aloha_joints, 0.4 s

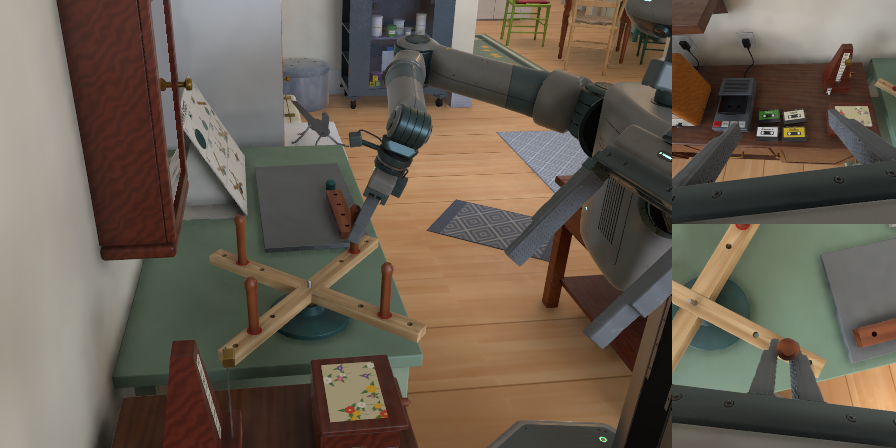R joints 98 37 -101 129 -110 86 104, 554 -157 111, 36 -7 -93, -19 -98 0, 16. L joints 61 112 -13 139 101 -87 -124, 360 499 407, 65 20 -73, 31 -95 2, 128. Torso joints 578. Base. Camera 555 1034 743, 3 -89 -46, -100 -4 1
[1.073, 1.946, -0.232, 2.421, 1.754, -1.526, -2.160, 1.00, 1.716, 0.653, -1.754, 2.243, -1.915, 1.506, 1.808, 0.13, 0.578, 0.000, 0.000, 0.000]

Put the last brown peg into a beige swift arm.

[1.073, 1.946, -0.233, 2.421, 1.754, -1.526, -2.160, 1.00, 1.717, 0.654, -1.753, 2.244, -1.916, 1.506, 1.808, 0.32, 0.578, 0.000, 0.000, 0.000]
